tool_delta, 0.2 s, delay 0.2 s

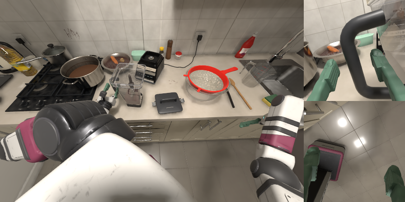R 504 492 159, 0 100 0, 73 0 -68, 100. L -232 444 419, 12 -5 99, 99 -4 -12, 51. Camera 583, 0 82 58, 100 0 0

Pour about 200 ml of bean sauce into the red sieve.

R500500500 L500500508501495500500
